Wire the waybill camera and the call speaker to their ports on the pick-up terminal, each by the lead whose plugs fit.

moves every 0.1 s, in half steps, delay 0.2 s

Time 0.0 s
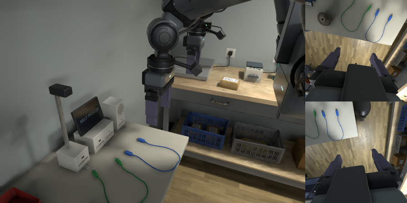C527 R541565449500600500538500593094e610464480 L506576378500600500538500593094e545486317

hold
B501497500
B503488500
B507476500
B510465500
B513455500
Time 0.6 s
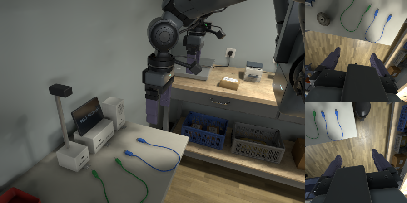C527 R542566452500600500538500593094e610464482 L507575381500600500538500593094e545486319

B515448500
B516443499
B517440499
B517439500
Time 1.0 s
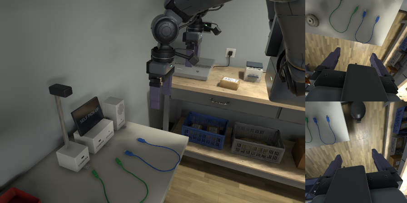C527 R544565474500600500538500593094e612464502 L509575403500600500538500593094e547486338

B517441500
B515446500
B513453500
B511462500
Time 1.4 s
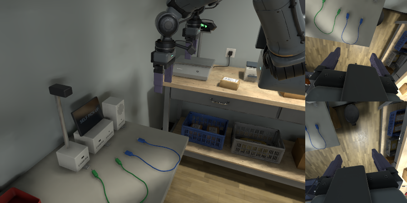C527 R547565501500600500538500593094e616464529 L512576431500600500538500593094e550486366

B509471500
B505482500
hold
hold
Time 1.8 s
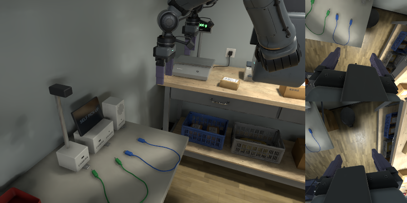C527 R549565518500600500538500593094e618464548 L514576448500600500538500593094e552486384

hold
hold
hold
hold
